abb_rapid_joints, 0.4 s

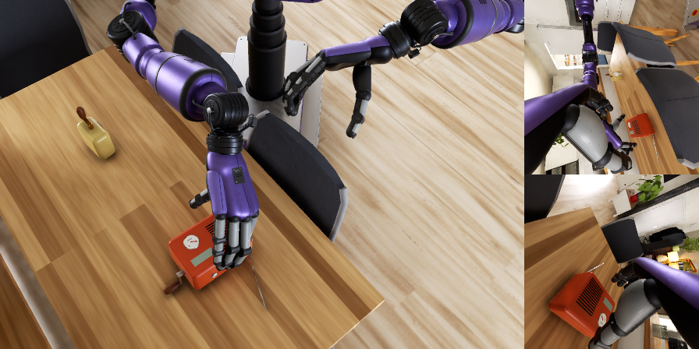R joints 100 2 -73 55 46 -73 -1, 1084 -26 155, 31 -44 -84, 75 66 -7, 168, tips 26 -16 217, 37 180 219, 7 181 219, -22 181 213, -49 179 181. L joints 106 59 -72 109 111 -51 -77, 816 228 338, 75 -25 -61, 32 95 1, 138, tips 26 1 218, 37 -163 219, 7 -164 219, -22 -164 212, -48 -167 187. Torso joints 247. Camera 1614 157 1330, -52 -6 -85, -12 99 0
T_ROB_R: MoveAbsJ [99.7,2.1,-72.7,54.6,45.6,-72.5,-0.9], vmax, fine, tool0;
T_ROB_R: g_MoveTo 168.0;
T_ROB_R: Set_thumb [26.3,-16.0,216.9];
T_ROB_R: Set_index [36.8,180.3,219.0];
T_ROB_R: Set_middle [6.9,181.0,219.3];
T_ROB_R: Set_ring [-21.9,180.6,212.8];
T_ROB_R: Set_little [-49.2,179.0,181.0];
T_ROB_L: MoveAbsJ [106.5,58.6,-71.7,109.5,110.8,-50.6,-76.7], vmax, fine, tool0;
T_ROB_L: g_MoveTo 137.9;
T_ROB_L: Set_thumb [26.3,0.5,217.6];
T_ROB_L: Set_index [36.6,-163.3,219.0];
T_ROB_L: Set_middle [6.6,-163.9,219.1];
T_ROB_L: Set_ring [-21.9,-164.4,212.3];
T_ROB_L: Set_little [-48.2,-166.8,187.0];
Set_torso [246.9];

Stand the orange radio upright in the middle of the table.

T_ROB_R: MoveAbsJ [98.2,3.1,-74.6,54.4,45.7,-69.9,-0.4], vmax, fine, tool0;
T_ROB_R: g_MoveTo 161.3;
T_ROB_R: Set_thumb [26.4,-13.2,217.1];
T_ROB_R: Set_index [36.7,177.5,219.2];
T_ROB_R: Set_middle [7.0,177.6,219.2];
T_ROB_R: Set_ring [-21.9,177.8,212.8];
T_ROB_R: Set_little [-49.2,176.5,182.7];
T_ROB_L: MoveAbsJ [106.5,58.6,-71.7,109.5,110.8,-50.7,-76.7], vmax, fine, tool0;
T_ROB_L: g_MoveTo 138.0;
T_ROB_L: Set_thumb [26.6,-0.1,217.6];
T_ROB_L: Set_index [36.6,-163.5,219.0];
T_ROB_L: Set_middle [6.6,-164.0,219.2];
T_ROB_L: Set_ring [-21.8,-164.5,212.3];
T_ROB_L: Set_little [-48.2,-167.1,187.3];
